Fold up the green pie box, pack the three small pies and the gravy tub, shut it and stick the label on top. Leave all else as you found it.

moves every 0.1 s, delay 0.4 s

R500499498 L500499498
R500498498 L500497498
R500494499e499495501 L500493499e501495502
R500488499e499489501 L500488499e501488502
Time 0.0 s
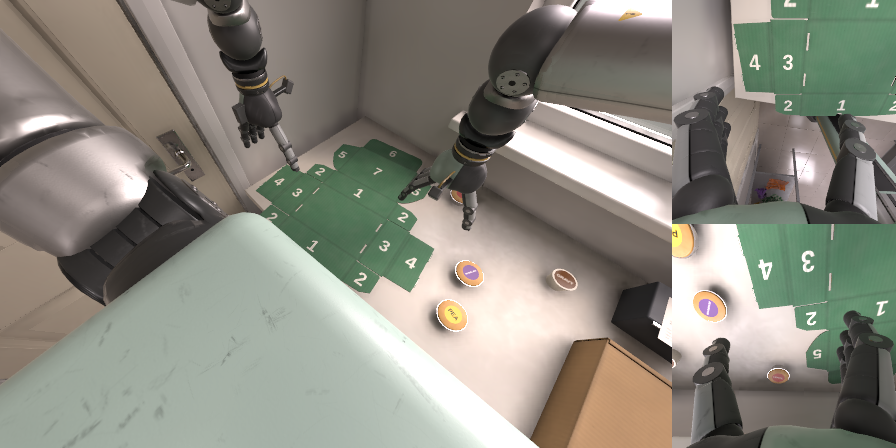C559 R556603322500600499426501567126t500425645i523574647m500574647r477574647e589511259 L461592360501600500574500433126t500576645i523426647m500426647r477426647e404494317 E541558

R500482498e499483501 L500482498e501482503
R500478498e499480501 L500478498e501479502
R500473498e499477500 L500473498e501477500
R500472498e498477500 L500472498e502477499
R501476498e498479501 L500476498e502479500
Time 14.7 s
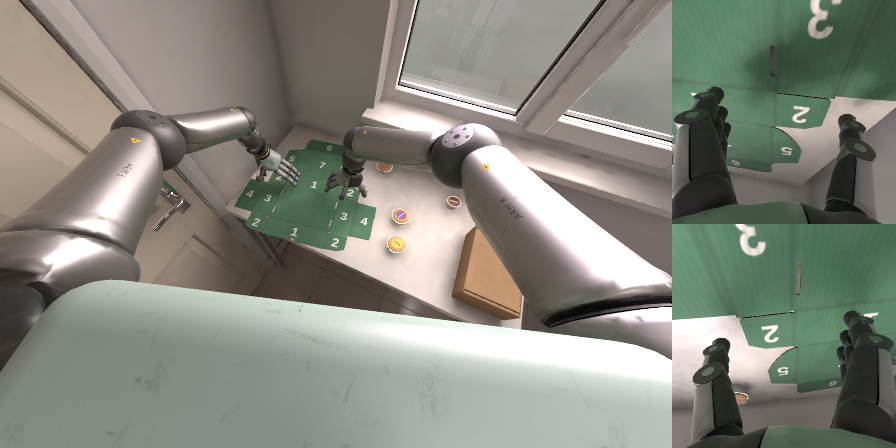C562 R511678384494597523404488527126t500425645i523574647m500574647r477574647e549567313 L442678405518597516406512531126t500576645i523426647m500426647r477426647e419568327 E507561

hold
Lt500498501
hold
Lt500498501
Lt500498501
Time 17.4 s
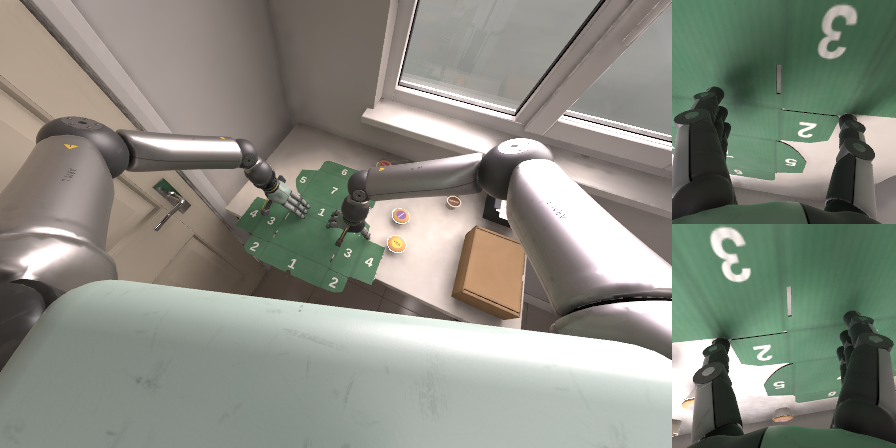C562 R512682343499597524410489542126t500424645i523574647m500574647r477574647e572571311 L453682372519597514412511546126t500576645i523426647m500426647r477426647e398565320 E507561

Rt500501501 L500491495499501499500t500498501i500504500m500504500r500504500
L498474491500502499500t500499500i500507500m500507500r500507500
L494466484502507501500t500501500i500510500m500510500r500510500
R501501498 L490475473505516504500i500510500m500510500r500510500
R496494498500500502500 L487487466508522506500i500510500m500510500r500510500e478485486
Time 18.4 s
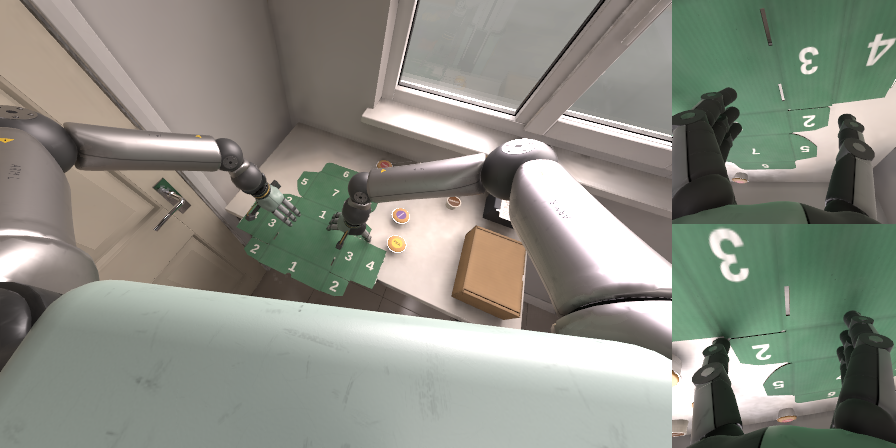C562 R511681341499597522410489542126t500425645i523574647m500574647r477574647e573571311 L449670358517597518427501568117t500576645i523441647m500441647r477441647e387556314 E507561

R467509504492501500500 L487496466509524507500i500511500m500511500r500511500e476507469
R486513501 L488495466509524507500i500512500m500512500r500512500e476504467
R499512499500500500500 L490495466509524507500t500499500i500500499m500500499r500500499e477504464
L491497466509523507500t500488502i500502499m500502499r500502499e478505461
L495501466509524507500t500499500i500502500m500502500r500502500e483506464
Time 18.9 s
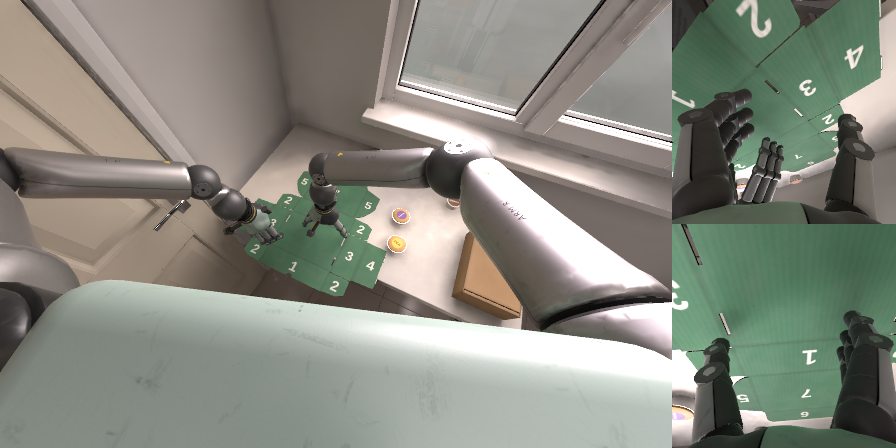C562 R489679345499600506410497543126t500424645i523574647m500574647r477574647e551571312 L441669341515595527465479591100t500576645i523457647m500457647r477457647e374556302 E507561

L501508467509524507500t500498499i500505500m500505500r500505500e488509472
L508514468509524507500t500498498i500505500m500505500r500505500e494513482
L515519469509523507500t500493499i500504500m500504500r500504500e499519491
L515516477507518505500t500490499
R502500499 L508507489t500489499
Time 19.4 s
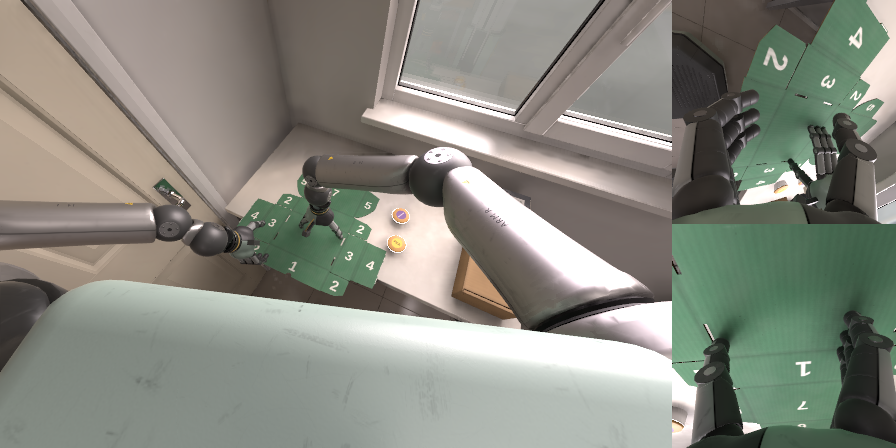C562 R487683345499600504410497544126t500424645i523574647m500574647r477574647e543574311 L436668324516592536510462592088t500570646i523464646m500464646r477464646e361559283 E507561

L503501497t500488499
Lt500488500
Lt500488500
Lt500488500
Lt500488500
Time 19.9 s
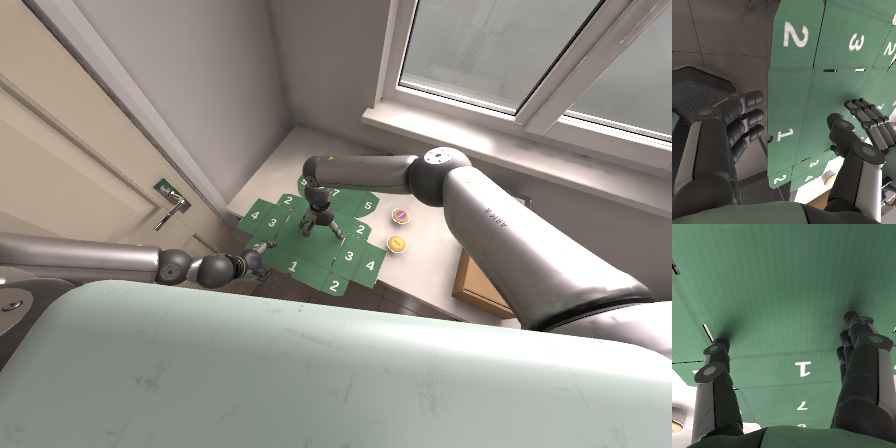C562 R487683346499600504410497544126t500424645i523574647m500574647r477574647e543574311 L440675313520589541539454580073t500560645i523469646m500469646r477469646e361566279 E507561

Lt500488500
Lt500488500
R501500499 Lt500491499i500505499m500505499r500505499
R501502499t500501499 Lt500480496i500512498m500512498r500512498
R501505499 Lt500499500i500499500m500499500r500499500
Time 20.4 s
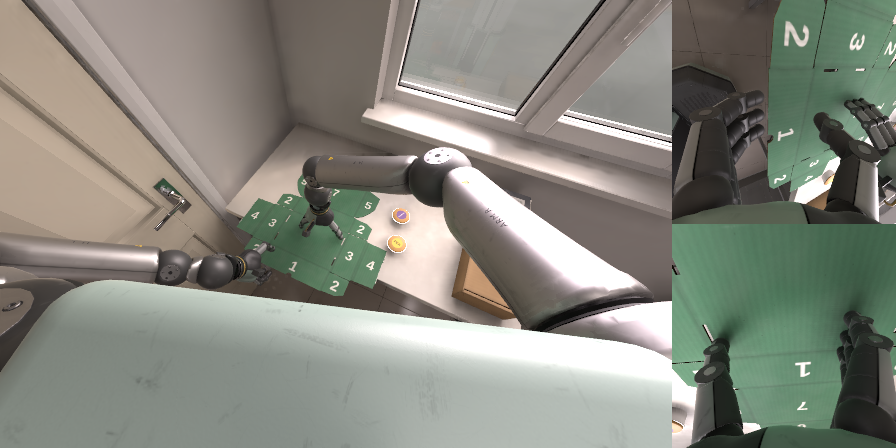C562 R487683345499600504410497544126t500424645i523574647m500574647r477574647e543574311 L440675313520589541539454580057t500543645i523469646m500469646r477469646e361566279 E507561

R501507499 Lt500499501i500497501m500497501r500497501
R501507499 Lt500505501i500494501m500494501r500494501
R502508498t500503502 Lt500502501
R502509498
R502510498t500504503
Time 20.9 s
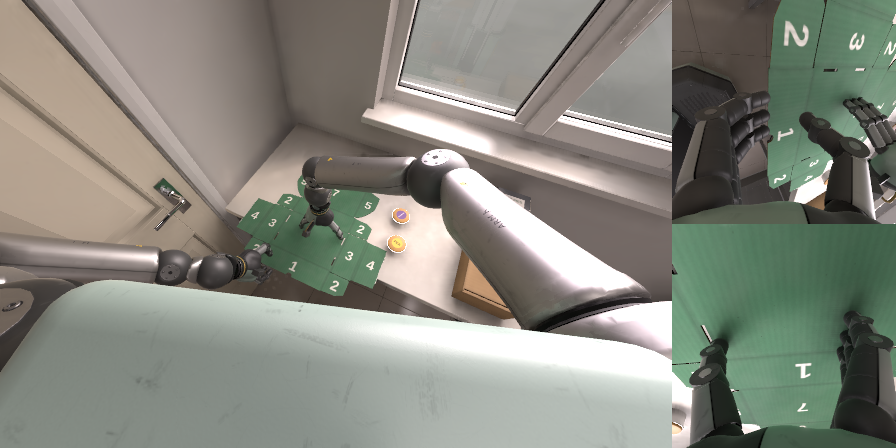C562 R487684346500600504410498544126t500423644i523574647m500574647r477574647e542575311 L440675313520589541539454580037t500529644i523474646m500474646r477474646e361566279 E507561

R502511498
Rt500505503
hold
Rt500506503
hold
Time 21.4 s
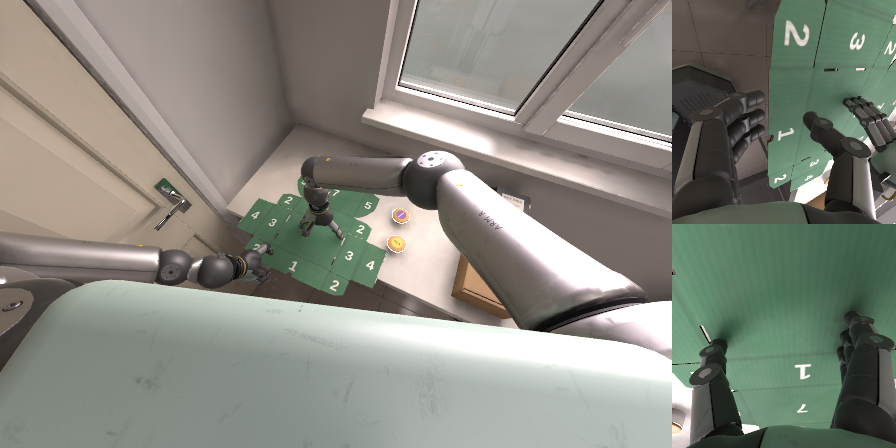C562 R486684347500600503410499544126t500422644i523574647m500574647r477574647e541575311 L440675313520589541539454580044t500532645i523470646m500470646r477470646e361566280 E507561

Rt500507503r500501500 L501502500
R502512498 L501513500
L502524501
Rt500508503 L503526505
L505521510
L507507515
R502511498 L508493517
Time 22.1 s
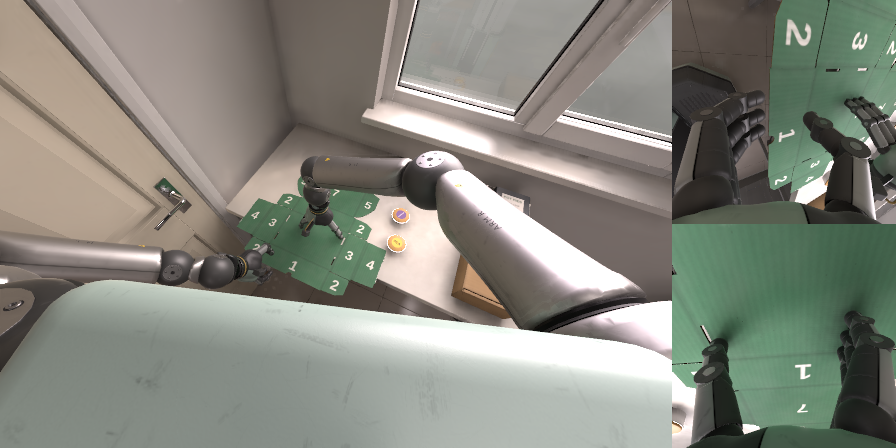C562 R486684347500600503410499544126t500423644i523574646m500574647r477574647e540576311 L440678314520589541539454580044t500532645i523470646m500470646r477470646e362568281 E507561

Rt500509503i500499501 L506482512
Rr500499500 L505475508
Rt500509503 L505473510501500500500
Rt500510504 L507474515
Ri500498501r500499500 L509478519i500502500e503488512
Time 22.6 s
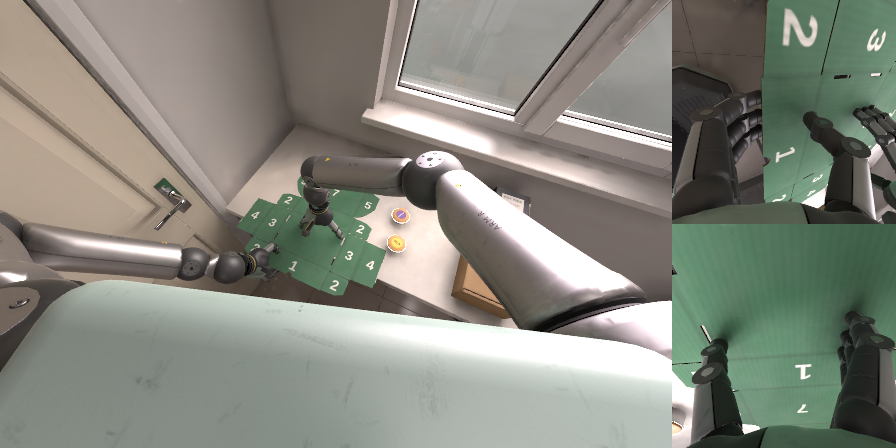C562 R486684347500600503410499544126t500423644i523575646m500574646r477575647e540575311 L443685319520589541539454580044t500532645i523470646m500470646r477470646e366573287 E507561

L511481523i500503500m500503500r500504500e508491517
Rt500511504 L513486526i500504500m500504500e510495519
L514492527m500505500r500505500e511500519
Ri500497501 L514497528i500505500m500505500r500505500
Rt500511505 L514503527500500500500m500505500r500505500
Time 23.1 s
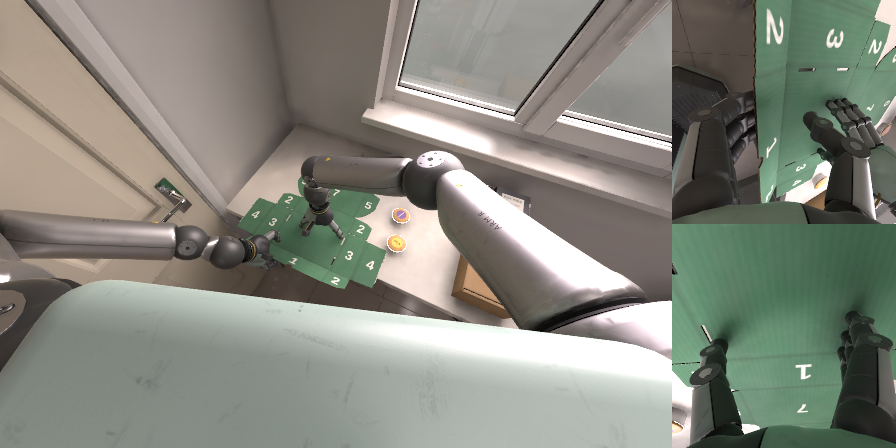C562 R487684347501600503410499544126t500423644i523575646m500575646r477574646e541576311 L446673325520589542539454580048t500532645i523467647m500467647r477467647e365567288 E507561

Rm500499501 L512509525
Rt500512505i500496501 L511511522
Rm500498501 L508511516i500503499r500504499
L506508511m500503499
Ri500496502 L505507508
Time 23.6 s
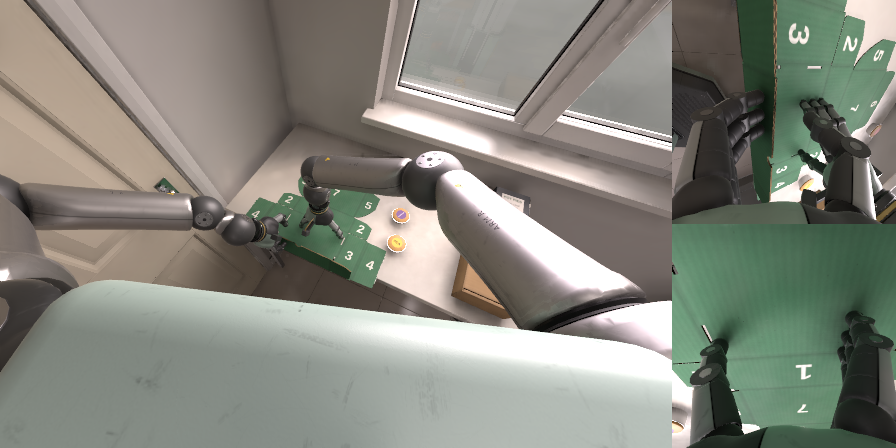C562 R487684347501600503410499545126t500423644i523575646m500575646r477574646e540576311 L452670338520589541539454580045t500532645i523470647m500469647r477469647e372567298 E507561

R500512497
Rt500513505
Ri500495502r500499501 Li500500501m500501501r500502501
Rm500497501
Li500500501
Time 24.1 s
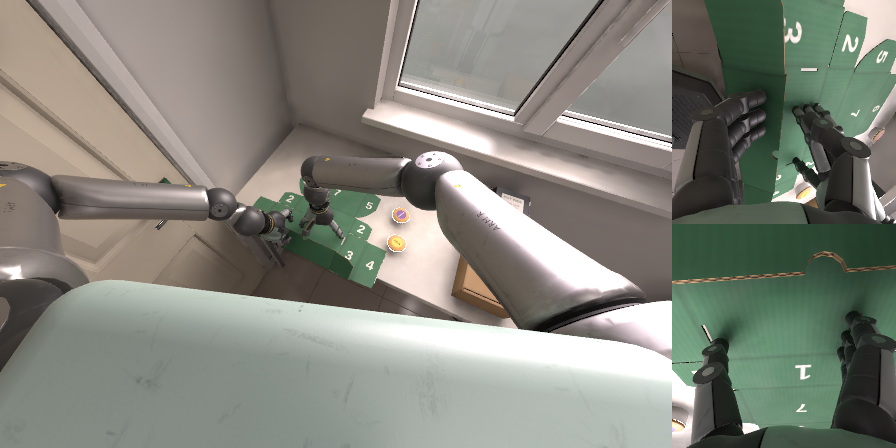C561 R487684348501600504411499545126t500423645i523575646m500575647r477574646e540576312 L455674344520590540540456580044t500532645i523471646m500471646r477470646e376569303 E507561

Ri500494502 L503503505i500500501m500501501
L499497496r500502501
L495492486i500500501m500501501
Rt500514505i500494503 L493492478500500501500
R502508497 L493495473497500502500i500499500m500499500
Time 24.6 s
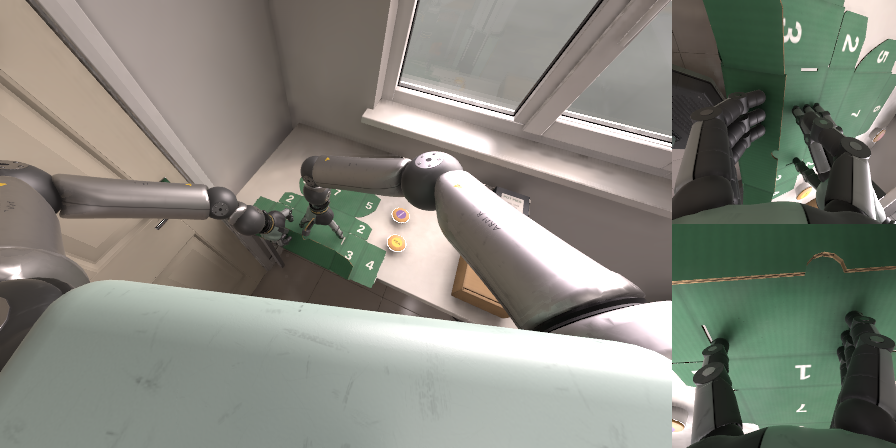C561 R487684348501600504411499545126t500423645i523575646m500575646r477574647e540576312 L455673344519590539540456581044t500532645i523471646m500470646r477470646e377569304 E507561

R504490497m500497501 L496501472495500503500
R508471499502500504500r500499500 L498506473493500503500r500500501e504499505
R519462503505503507500t500504501i500499500m500500499r500500499 L499507474492500504500r500499500
R527465504506504508500t500493497i500503498m500502499 L500506475493500504500r500498500
R520479502504503506500t500490496i500504498 L501504483495500503500
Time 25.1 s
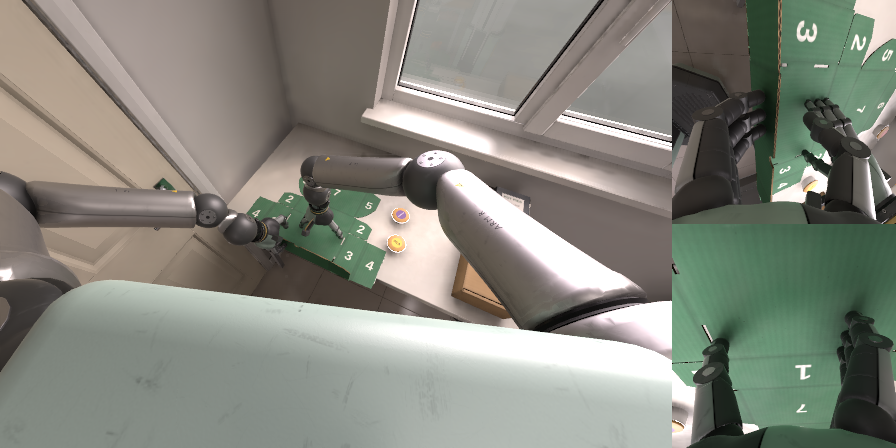C562 R487684346501600503410499545126t500426646i523574647m500574647r477574647e541575311 L452670333518591537540459582044t500532645i523470647m500471647r477471647e372567298 E507561

R507493499t500491497r500501500
hold
hold
hold
hold
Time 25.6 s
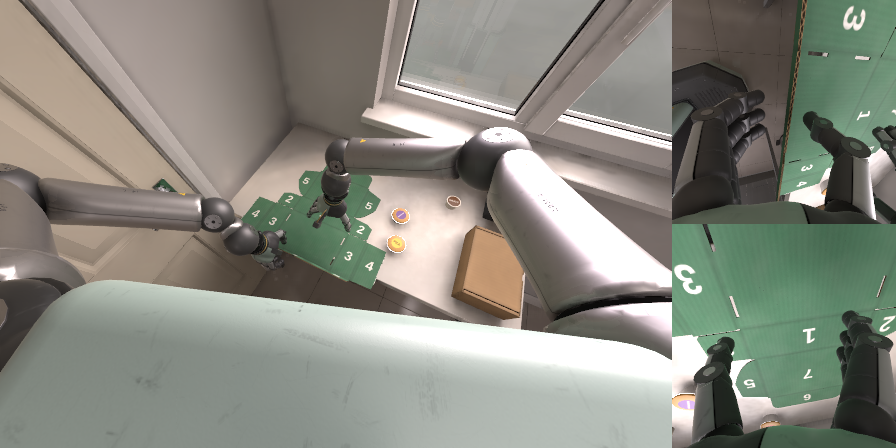C562 R495669347492599510413488548126t500428646i523573647m500574646r477573646e561567313 L450673322513595527542470586044t500532645i523470647m500470647r477470647e373567300 E507561

R503500499 L503500499
hold
R501500499
hold
hold
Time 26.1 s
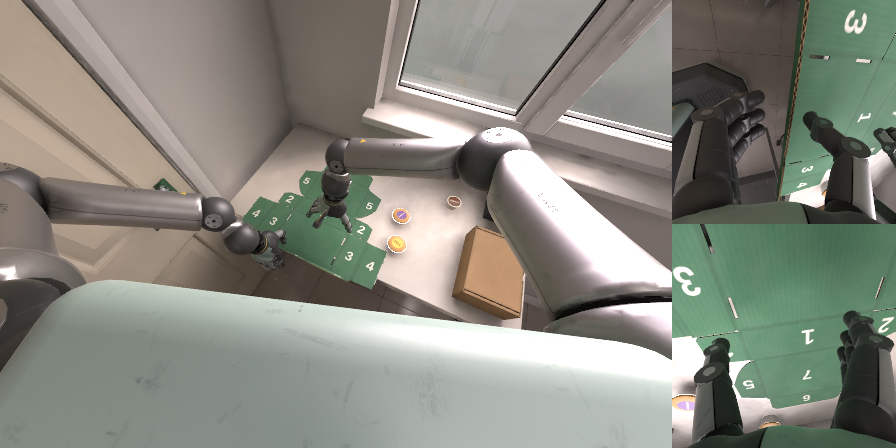C562 R495670347492599510413488548126t500424645i523573647m500574646r477574646e563567313 L451674322513596527542470586044t500532645i523470647m500470647r477470647e375567300 E507561

R502499499501500500500m500499500r500499500 Li500501500m500501500r500501500
R508498500502501502500t500504500i500496500m500495500r500496500 Lt500496500i500505500m500504500r500505500
R514497502503502504500t500507500i500493500m500492500r500493500 Lt500495500i500506500m500506500r500506500
R518497504503503506500t500510500i500490500m500490500r500491500e528498497 Lt500495500i500506500r500506500
R518496504503503506500t500510500i500490500m500490500r500490500 Lt500495500i500506500m500506500r500506500
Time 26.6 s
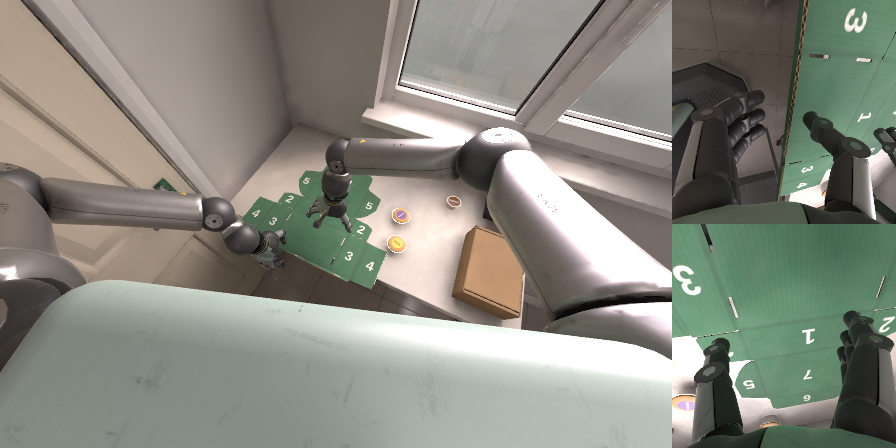C562 R495670347492599510413488548126t500424645i523573647m500574646r477574646e563568313 L451674322513596527542470586044t500532645i523470647m500470647r477470647e375567300 E507561

R519496504504503506500t500509500i500490500m500490500r500489500 Lt500495500i500506500m500506500r500506500
R518497503504503506500t500507499i500490500m500490500r500489500 Lt500495500i500506500m500506500r500506500
R518497503504503506500t500506499i500489500m500489500r500489500 Lt500495500i500506500m500506500r500506500
R518496504504503506500t500506499i500489500m500489500r500489500 Lt500495500i500506500m500506500r500506500
R519496504504503506500t500507500i500489500m500488500r500489500 Lt500495500i500506500m500506500r500506500
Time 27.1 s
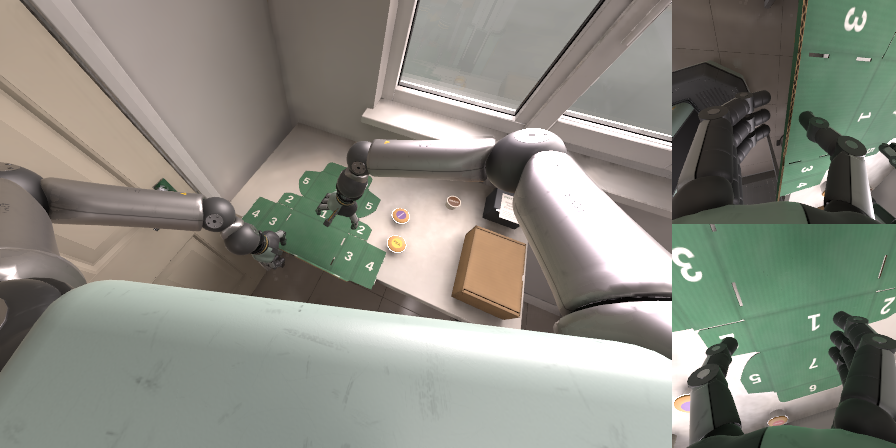C562 R502668349485597516416478551108t500436646i523561647m500561647r477562647e574567312 L450674322513596527542470586032t500526645i523477647m500477647r477477647e374568300 E507561

R519496503504503506500t500508500i500489500m500488500r500488500 Lt500495500i500506500m500506500r500506500
R518496503503502506500t500509500i500489500m500488500r500488500 Lt500495500i500506500m500506500r500506500
R518497503503503506500t500510500i500489500m500488500r500488500 Lt500495500i500506500m500506500r500507500
R518497504504503506500t500510500i500488500m500488500r500489500e524500487 Lt500495500i500506500m500506500r500507500
R518497503504503506500t500510500i500488500m500490500r500489500e523500486 Lt500495500i500506499m500506499r500506499
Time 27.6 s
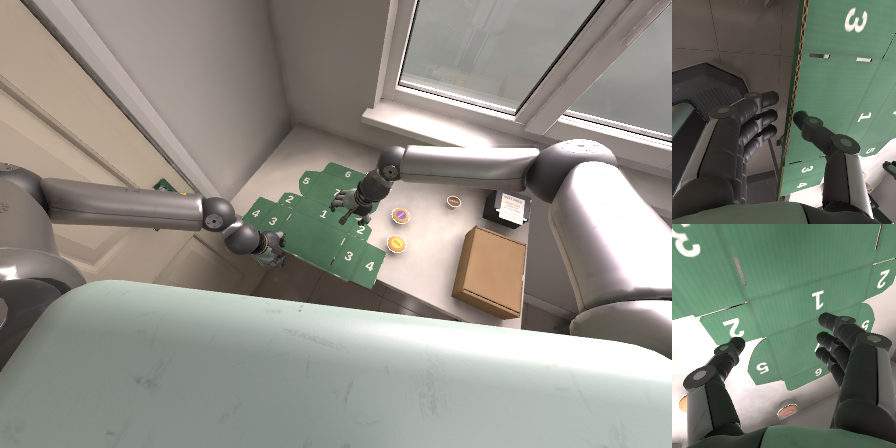C562 R511667351475594525423466553082t500445645i523545647m500544647r477545647e590568306 L450674322513596527542470586016t500520645i523486647m500486647r477486647e374568300 E507561

R519496504504503506500t500510500i500495500m500495500r500495500e523500485 Lt500495500
R518496503504503506500t500510500i500495500m500496500r500496500 L501498499t500495500m500503500
R518496504504503506500t500511500m500498500 L502493500499500500500t500490495i500506498m500505498r500507497
R518496504504503507500i500499500m500499500r500499500 L502486502497500501500t500479488i500511494m500511494r500513493
R518497503504503507500t500508498i500495499m500495499r500495499 L502483503497500502500t500471481i500516491m500516491r500518490
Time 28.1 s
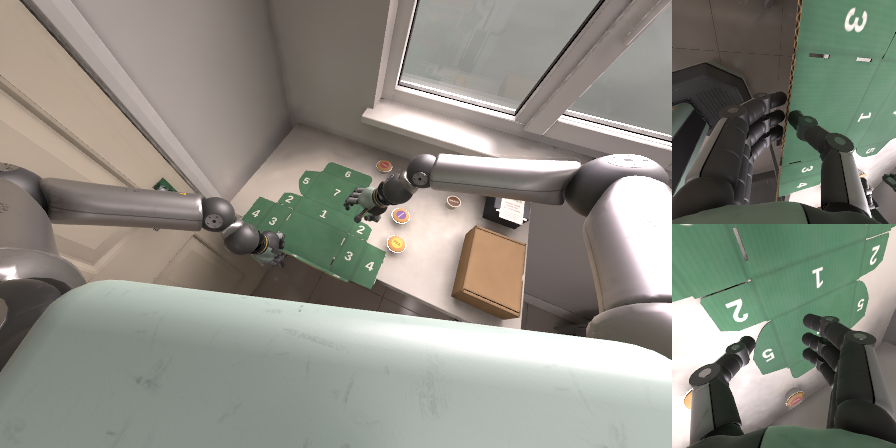C562 R520665354467589532430454554053t500457645i523529647m500528647r477528647e603568299 L450674322513596527542470586002t500513645i523494647m500494647r477494647e374568300 E507561

R518498503504503506500t500502500i500500499m500499500r500499500 L502483504497500502500t500473483i500515492r500517491
R517498504504503506500t500503500m500501500 L501483503496500502500t500473483i500515492
R515500504504502506500t500505499i500499499m500499499r500498499 L501482503496500502500
R513503504504502506500t500513497i500494499m500495499r500494499 L502483503496500502500m500516492
R512506504504502506500t500501500i500501500m500501500r500501500 L502483503497499502500
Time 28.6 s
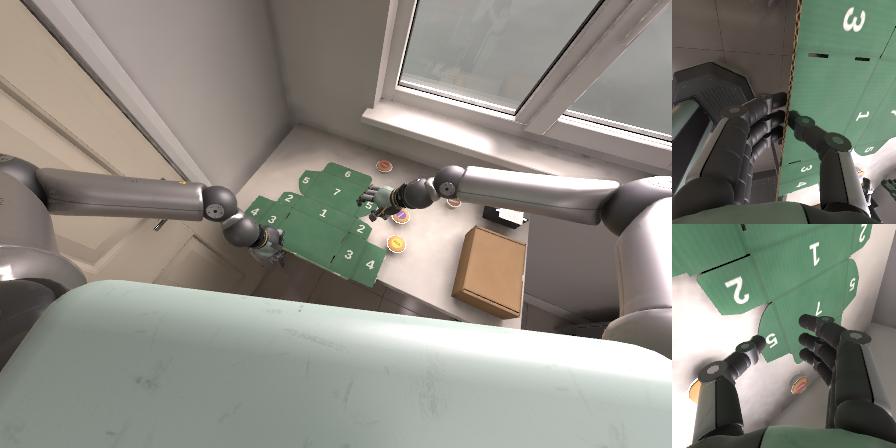C562 R530663356459582541439442554037t500470645i523524647m500524646r477525646e614570289 L451669323511597523543474587000t500510644i523496646m500496646r477496646e375565302 E507561

R509510504504502506500t500498501i500502501 L502483503497499502500
R506514505504502505500 L501483502496500502500
R502518505505501505500e495514499 L501483503496500502500
R498520504504500504500 L501484503497500502500
R496521503504500503500 L501490501498500501500
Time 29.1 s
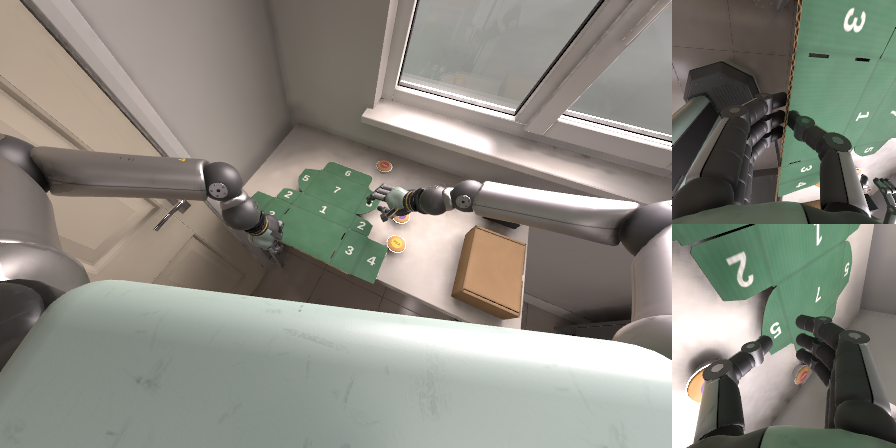C562 R537665359453574548448432552029t500476644i523523646m500523646r477522646e620573281 L452660325508598517543482588000t500510644i523496646m500496646r477496646e378560307 E507561

R495520503503501503500
R496517503503501503500
R497514502503500503500
R499509501
R500502500
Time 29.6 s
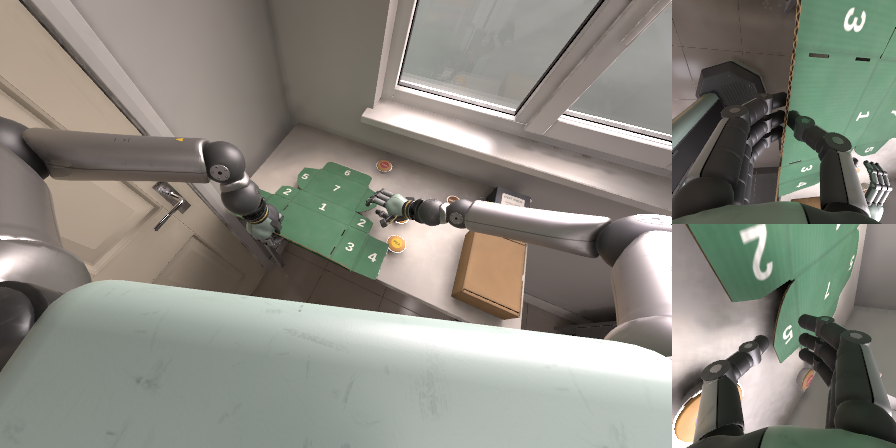C562 R536675362448566554454425547035t500473645i523525647m500525646r477525646e618580280 L452653326505599511544488589000t500510644i523496646m500496646r477496646e381556310 E507561

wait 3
Rt500497501
L499499500
hold
Rt500496501 L499499499
hold
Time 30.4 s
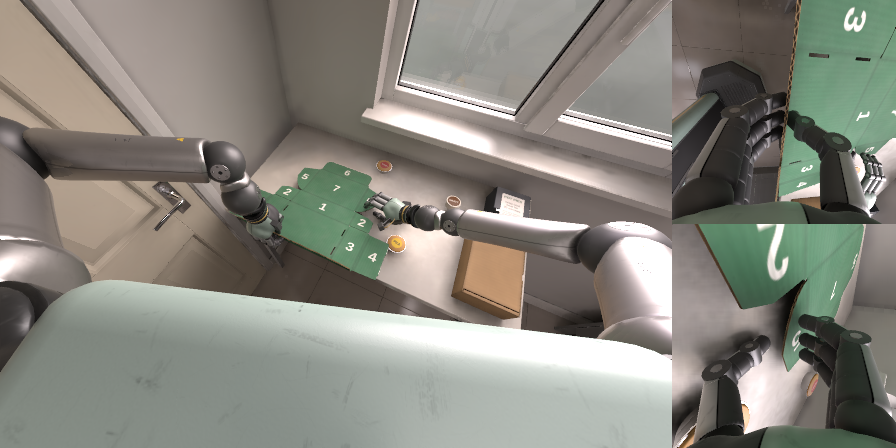C562 R536680363446563556456422545033t500474644i523525647m500525646r477525646e615586280 L452653326505599511544488589000t500510644i523496646m500496646r477496646e381556310 E507561

hold
R492500502501500501500t500495501
R484500506503500503500
R480500507504500504500
R480500507504500504500
R481500506505500505500
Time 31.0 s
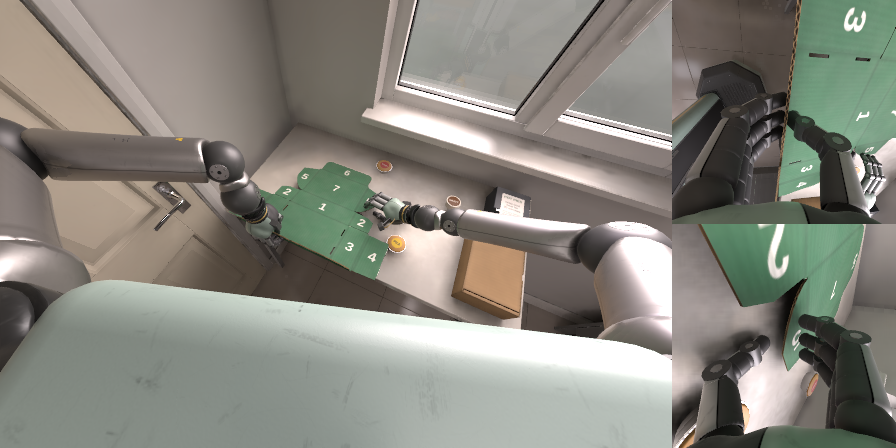C562 R536680363446563556456422545033t500474645i523525647m500525646r477525646e615586280 L452653327505599511544488589000t500510644i523496646m500496646r477496646e381556310 E507561

R483499505506500506500t500495501e487512503
R484498504507500507500
R485497504507500507500 L500501499
R491498502505500505500 L499509496502500499500
L498519493505500498500
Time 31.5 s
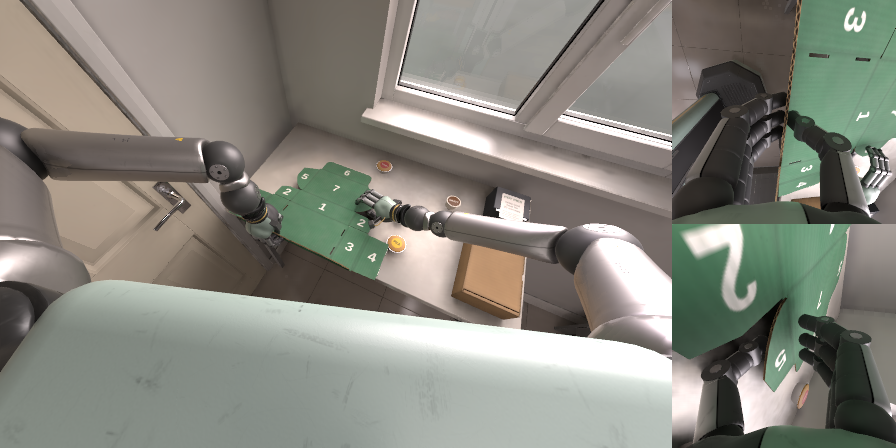C562 R526680368442555560462417540034t500473645i523525647m500525646r477525646e609591281 L452653326505599511544488589000t500510644i523496646m500496646r477496646e381556310 E507561

Rt500499500 L497524491506500498500e492512491
R499501499t500501500 L497524492506500497500
L497523492506500497500
Rt500502500 L497523492506500497500
L497524491505500497500
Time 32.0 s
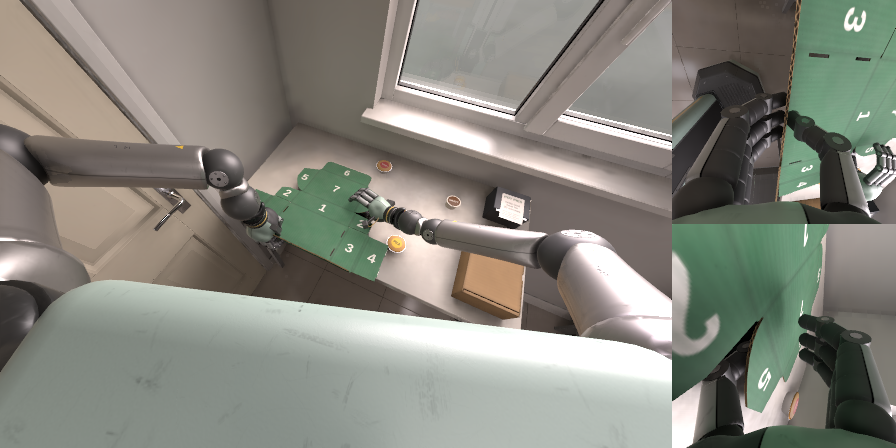C562 R521678370438545564469411532038t500470646i523525647m500525646r477525646e605596281 L451657325507599514543484589000t500510644i523496646m500496646r477496646e379559308 E507561

Rt500502499 L497522492505500498500
Rt500502499 L498514495504500499500
hold
hold
Rt500501500
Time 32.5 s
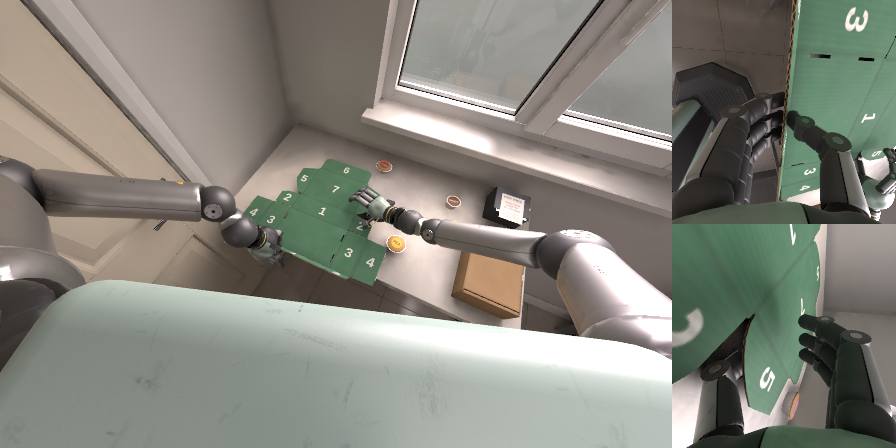C562 R521678370438545564469411532037t500471646i523525647m500525646r477525646e605596282 L450671322512596524542473587000t500510644i523496646m500496646r477496646e374566301 E507561

Lt500480489i500513494m500513494r500512495
Lt500493497i500504498m500504498r500504498
Lt500501500i500499500m500499500r500499500
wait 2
Lt500500499i500500499m500499500r500499500
Lt500503499i500497499m500497499r500497499
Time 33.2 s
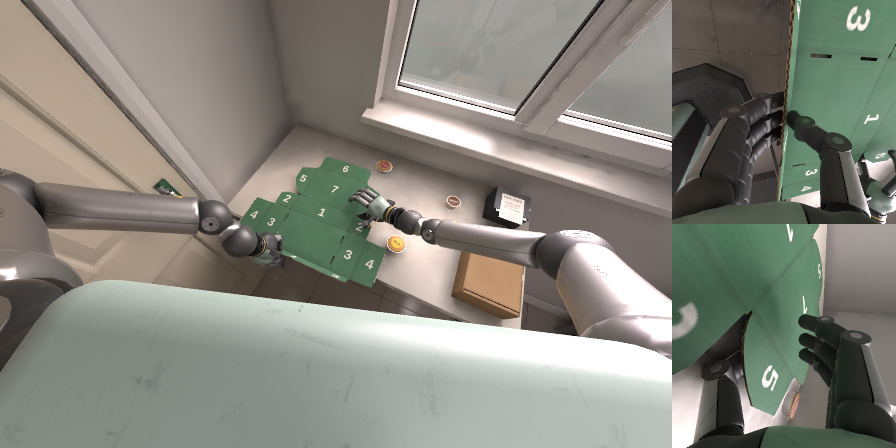C562 R521679370438545564469411532034t500473645i523525647m500525646r477525646e605596282 L449674321513595527542470586000t500511644i523494647m500495646r477495646e373568298 E507561

Lt500508500i500491500m500491500r500491500
Lt500512501i500487500m500488500r500487500
Rt500499500 Lt500513501i500486501m500486501r500486501
Lt500508500i500491500
Lt500503500
hold
Li500499500
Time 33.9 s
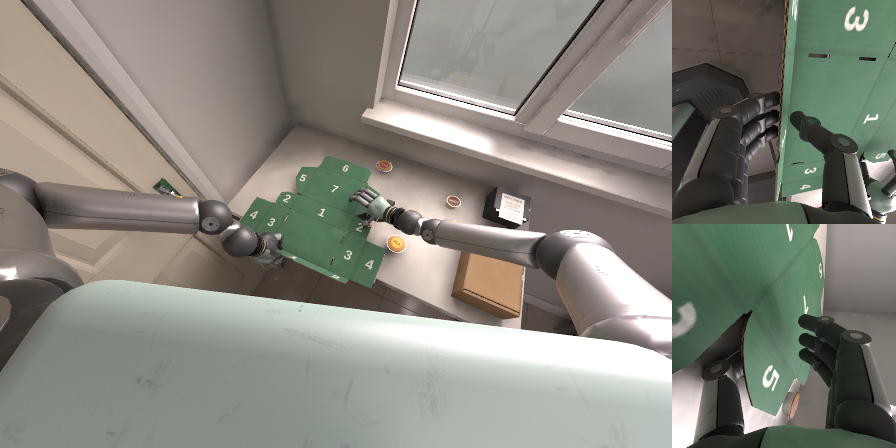C562 R521679370438545564469411532034t500473645i523525647m500525646r477525646e605596282 L449674321513595527542470586014t500518644i523486646m500487646r477487646e373568299 E507561

L500496498
L498480495
L498466495499500500500
L506470510494500502500e514482522
L516484529489500506500
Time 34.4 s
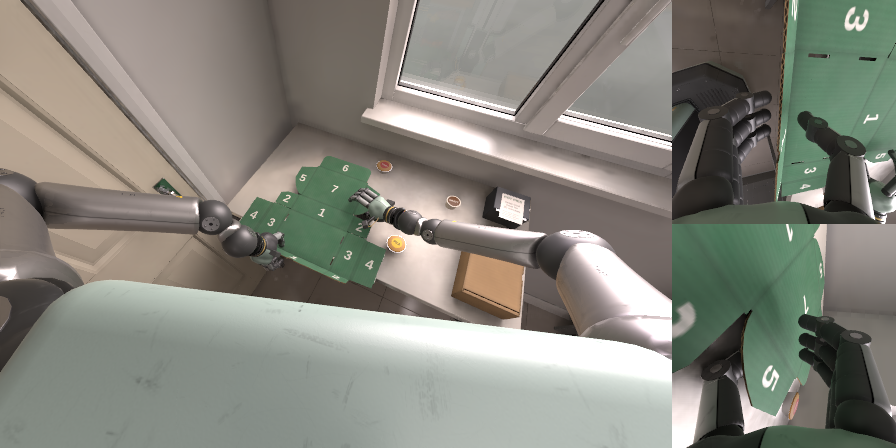C562 R521679370438545564469411532034t500473645i523525647m500525646r477525646e605596282 L449674321513595527542470586031t500525645i523477646m500477647r477477647e373568299 E507561

L524495543485500508500
L528503547484500509500
L526513542485500508500
L522523535488500506500
L513535519493499503500
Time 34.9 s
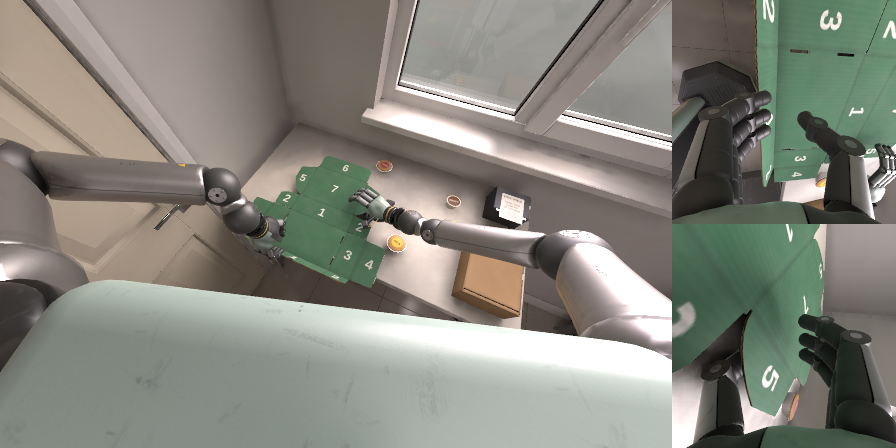C562 R521678370438544564469410532035t500473645i523525647m500525646r477525646e606596282 L453663328508598517543481588031t500525645i523477646m500477647r477477647e378561307 E507561

L504541506
L499535499
L499523499
L500510499
hold
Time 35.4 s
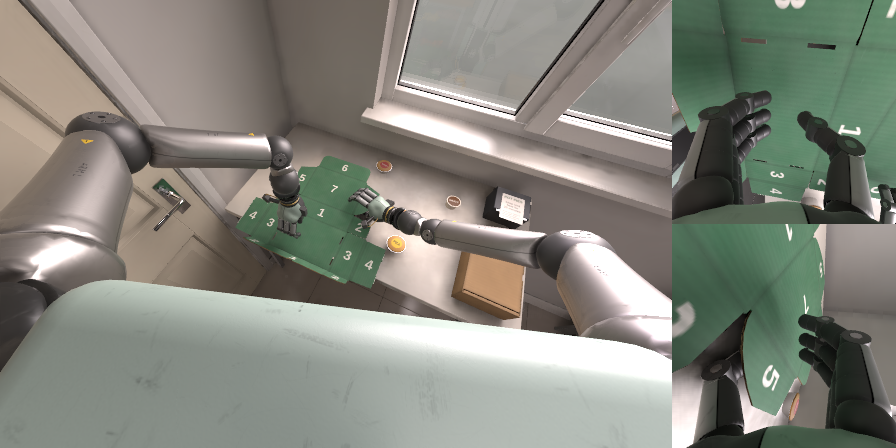C562 R520678370438545564469410532034t500473645i523525647m500525646r477525646e605596281 L463675344498600495543505590031t500525645i523477646m500477647r477477647e405565324 E507561

hold
L499503498t500501501
L499505498
Rt500499499 L499507497
L499509497t500503502
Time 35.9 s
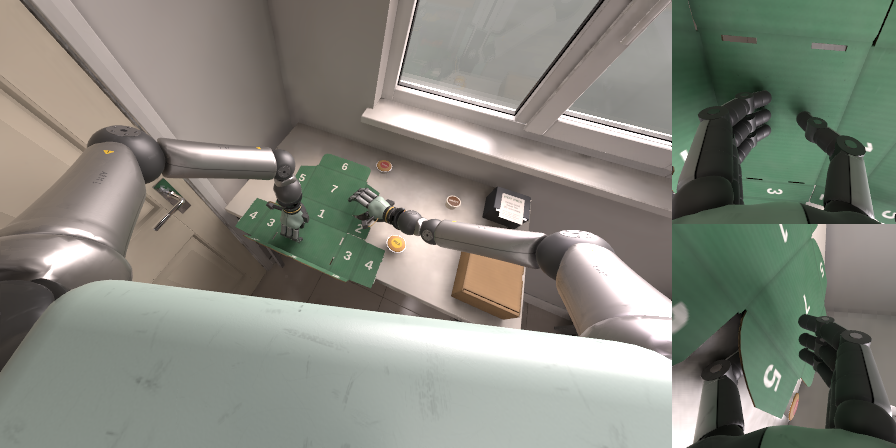C562 R520678370438544564469410532035t500473645i523525647m500525646r477525646e605596281 L464683345498600497543504590030t500524644i523477646m500477647r477477647e408571324 E507561

hold
L498510496t500504503
Lt500505503
Lm500501499
Lt500506503m500502499
Rt500501500 Lt500507503r500501499
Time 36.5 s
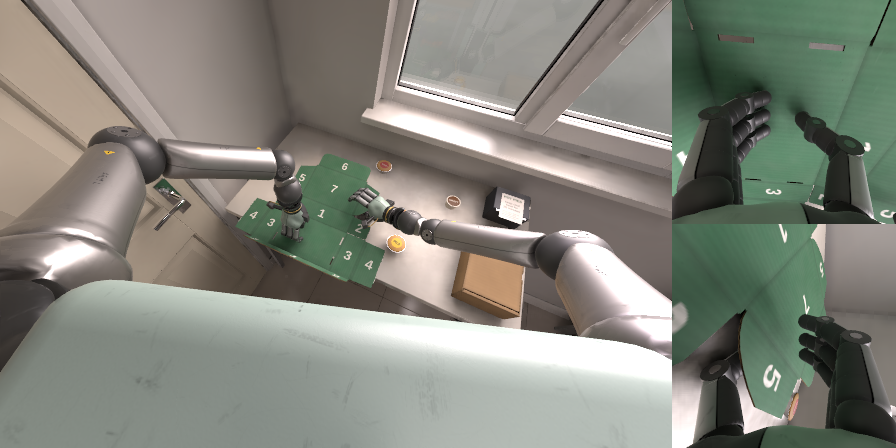C562 R520678371438544564469410532035t500472645i523525647m500525646r477525646e605597282 L464683346499600498543503590028t500522644i523477646m500476647r477477647e408572324 E507561

Lt500508503
R500500499502500500500 Lt500509504m500500501
R498497498508500500500 L498511495
R496493497515499500500 Lt500510504
R495490496519497499500 Lt500511504
R495489495520496498500 Lt500512504r500500501
R495488495519493497500 Lt500513504m500499500
R495488495517491496500e496500503
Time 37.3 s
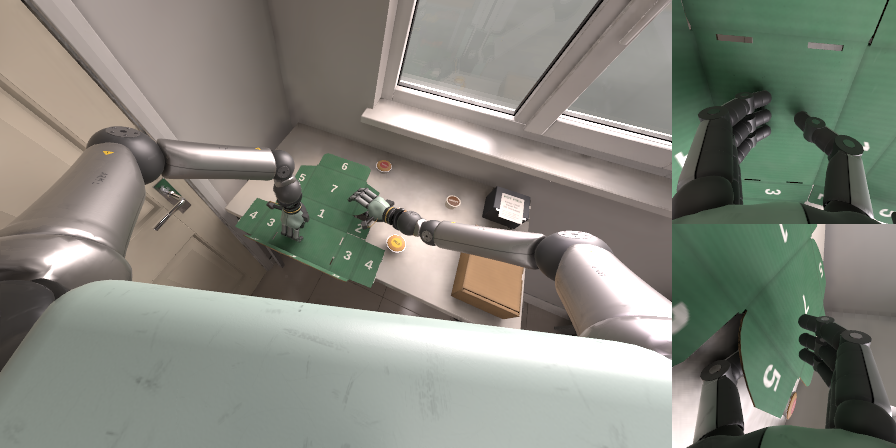C562 R520678370438542566469409528035t500472645i523525647m500525646r477525646e605597281 L464683346499600499543502590026t500521644i523477646m500477647r477477646e408572324 E507561

R495488494516490495500t500503500 Lt500514504
R495489494515490494500t500504500 Lt500514504
R496490493515490494500 Lt500515504r500499500
R496491493515489493500t500506499
R496491492514489492500t500506499 Lt500516504
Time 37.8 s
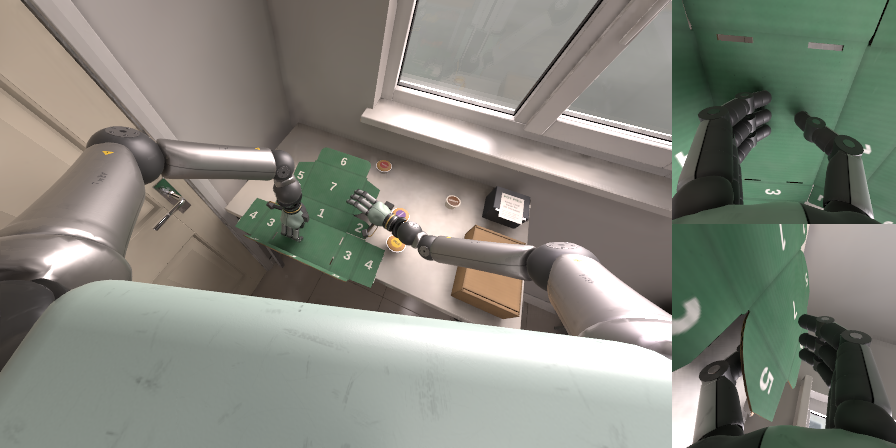C562 R518673368432523570462408493037t500470645i523525647m500525646r477525646e603602279 L464683346499600499543502590027t500522644i523477646m500477647r477478647e408572324 E507561

R495492492513489492500t500506499 Lt500516505
R495493491513489492500t500506499 Lt500517505
R494493490513488491500t500506499
R494494488512488490500t500506499
R494496486511489489500e502481513 L498511497
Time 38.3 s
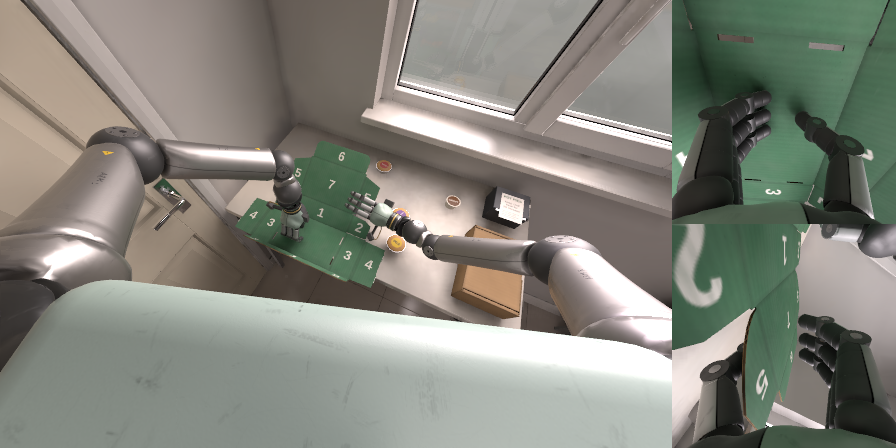C562 R516668364422514561455420461037t500471645i523525647m500525646r477525646e603599281 L464683346499600499543502590028t500522644i523477646m500477647r477477647e407572324 E507561

R494497485510490488500e504481511
R493498485511490488500t500505498e506483506 Lt500516504
R494500483511490488500e507486503
R494501482511491488500e508489501
R492502482512492487500e509492498
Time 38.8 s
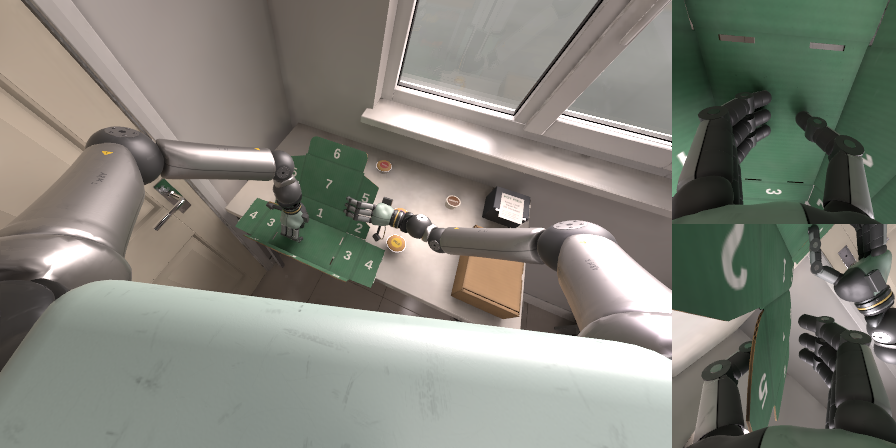C562 R514665358413517547453440435035t500473645i523525647m500525646r477525646e604592286 L464683346499600499543502590029t500523644i523477646m500477647r477477647e407572324 E507561

R490504482513492487500t500504499e506494499 L499510497
R489506482513494487500e504496499
R488507483512495487500e501498500
R492505489507497492500
R497503495502499497500t500503500 Lt500516503
